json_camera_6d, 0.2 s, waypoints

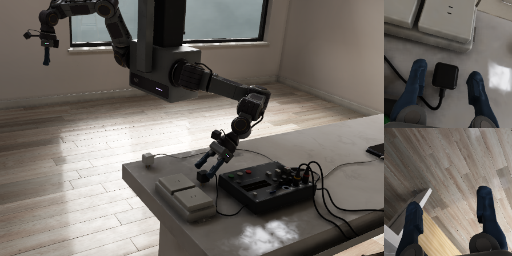R -618 -284 1716, -14 96 26, -27 -29 92, 72. L 41 131 1285, -67 74 -12, -52 -35 78, 54. Base. Camera 645, 7 -93 -37
{"right": {"position": [-0.618, -0.284, 1.716], "rotation": [-0.954, -0.058, -0.295, -0.267, -0.288, 0.920], "gripper": 0.072}, "left": {"position": [0.041, 0.131, 1.285], "rotation": [-0.533, -0.579, -0.617, -0.523, -0.349, 0.778], "gripper": 0.054}, "base": [0.000, 0.000, 0.000]}

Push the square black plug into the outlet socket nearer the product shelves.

{"right": {"position": [-0.618, -0.284, 1.716], "rotation": [-0.953, -0.058, -0.296, -0.268, -0.287, 0.920], "gripper": 0.072}, "left": {"position": [0.037, 0.148, 1.289], "rotation": [-0.536, -0.573, -0.620, -0.528, -0.345, 0.776], "gripper": 0.054}, "base": [0.000, 0.000, 0.000]}
